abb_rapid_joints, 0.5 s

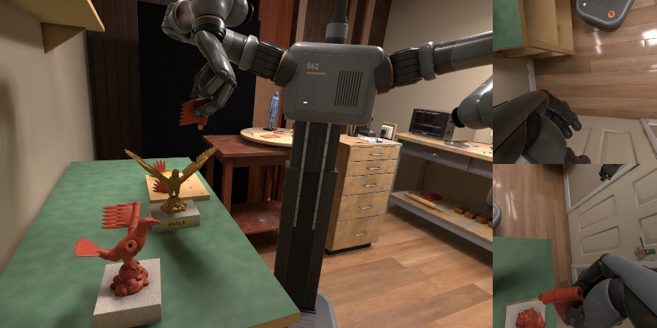R joints 86 101 -75 127 100 -68 -30, 507 -315 416, 15 -48 -87, 36 84 -40, 2, tips 17 36 123, 24 57 124, 6 53 125, -14 43 56. L joints 96 76 -113 116 70 -55 -45, 588 313 269, 47 65 -59, 5 65 76, 35, tips 17 -21 123, 26 -73 124, 6 -72 124, -13 -40 67. Torso joints 801. Base. Camera 1063 -148 476, -95 -11 -29, -13 99 7
T_ROB_R: MoveAbsJ [85.8,101.4,-75.0,127.4,99.5,-67.6,-30.3], vmax, fine, tool0;
T_ROB_R: g_MoveTo 2.3;
T_ROB_R: Set_thumb [17.0,36.0,122.8];
T_ROB_R: Set_index [24.4,56.8,124.4];
T_ROB_R: Set_middle [5.6,52.7,124.6];
T_ROB_R: Set_ring [-13.6,43.3,56.1];
T_ROB_L: MoveAbsJ [96.1,76.3,-113.2,115.7,70.3,-54.7,-45.0], vmax, fine, tool0;
T_ROB_L: g_MoveTo 34.8;
T_ROB_L: Set_thumb [16.9,-21.1,123.3];
T_ROB_L: Set_index [25.9,-72.5,124.4];
T_ROB_L: Set_middle [5.6,-72.3,124.3];
T_ROB_L: Set_ring [-13.1,-40.0,66.7];
Set_torso [801.5];
Set_base [0.0,0.0,0.0];

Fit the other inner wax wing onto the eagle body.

T_ROB_R: MoveAbsJ [83.6,95.1,-77.1,121.6,93.7,-69.3,-26.8], vmax, fine, tool0;
T_ROB_R: g_MoveTo 0.0;
T_ROB_R: Set_thumb [19.0,53.9,115.7];
T_ROB_R: Set_index [23.4,47.4,120.5];
T_ROB_R: Set_middle [5.6,42.6,118.9];
T_ROB_R: Set_ring [-13.5,43.3,56.0];
T_ROB_L: MoveAbsJ [93.4,75.4,-111.4,117.6,66.0,-49.8,-38.7], vmax, fine, tool0;
T_ROB_L: Set_thumb [17.0,-21.4,123.3];
T_ROB_L: Set_index [25.8,-72.6,124.4];
T_ROB_L: Set_ring [-13.2,-40.0,66.8];
